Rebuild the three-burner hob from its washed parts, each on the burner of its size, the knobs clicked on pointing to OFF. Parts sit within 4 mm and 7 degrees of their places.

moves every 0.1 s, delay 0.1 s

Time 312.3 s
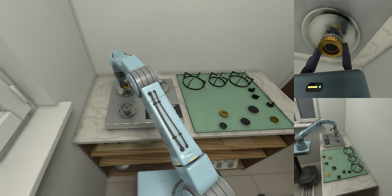C546 R460646414500600500416500446058e498576344

hold
R500500500500500500500
R500501500500500500513
hold
hold
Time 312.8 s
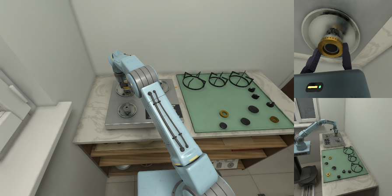C546 R460646414500600500416500446060e498576344

hold
R500498500
R499493500
R500488499
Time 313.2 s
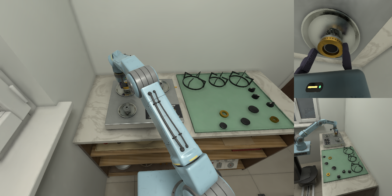C546 R460646414500600500416500446071e498576344

R511486496
R524486494500501500491
R538490491500503500500
R547495488500504500500
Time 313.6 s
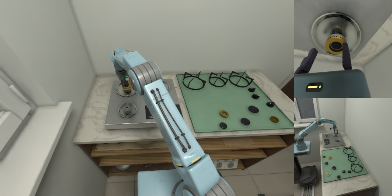C546 R467640412500600500415500447064e503566340

R552498487500505500500e523468487
R552500487500505500500e522472488
R551502487500505500500
R552502488500506500500
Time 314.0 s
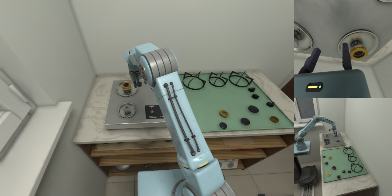C546 R487639407500600500412500452062e511556336

R551503487500505499500
R550504487499505499500
R551504487499505500500
R552505488500505500500
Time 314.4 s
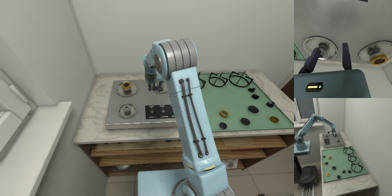C546 R509641401500600500409500460062e522547333

R551505487500506500500
R551505487500506500500
R552506487500505500500
R551506488500505500500
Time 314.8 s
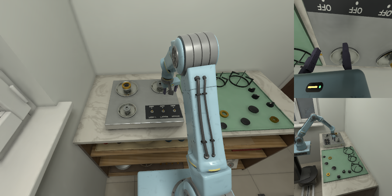C546 R532643396500600500405500468062e533543331

R551506488500506500500
R550507488500505500500
R551507487500505499500
R550507487500505499500
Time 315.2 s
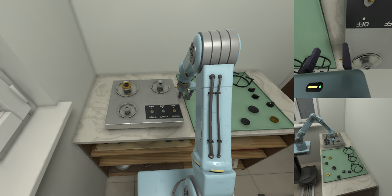C546 R555646390500600500403500475062e544541330

R550507488500505500500
R551508488500506500500
R551509487500506500500
R550509487500505500500
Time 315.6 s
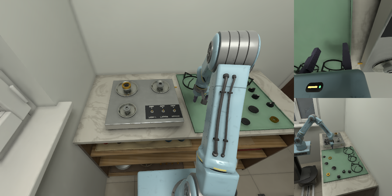C546 R578650385500600501401500483062e556542330

R550509488500505500500
R550509488500505500500
R548510488500504500500e525511503
R544510489500504500500e523511503
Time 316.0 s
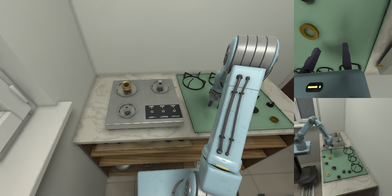C546 R602654379500600500400500492062e571546331

R533510492
R522508495
R510505497
hold
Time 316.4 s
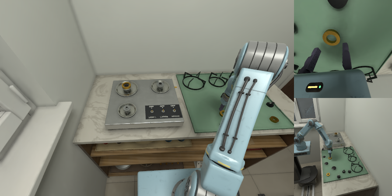C546 R615658375500600500400500495062e578550331

hold
R500500501
R500501501
R500506500
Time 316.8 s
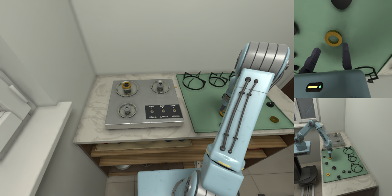C546 R616658375500600500400500495062e578550331

R500512500
R500517500
R500519500
R500516500
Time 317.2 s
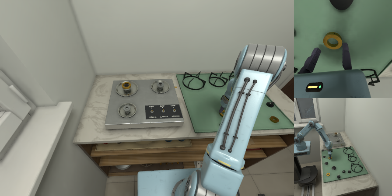C546 R616663375500600500400500494062e580552333

R500511500500501500460
R501505500500500500460
R502502500500500500460
R502501500500500500460
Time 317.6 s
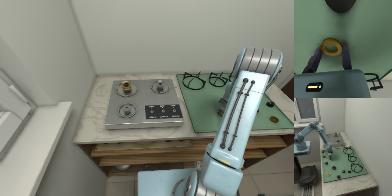C546 R616668375500600500400500495050e581555335

R502501500500500500490
R501501500500500500490
R500501500500500500490
hold
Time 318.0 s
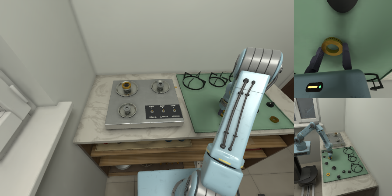C546 R616668375500600500400500495050e581555335

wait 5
R500495500
R499489501
R492481504
R482476509
R470475514
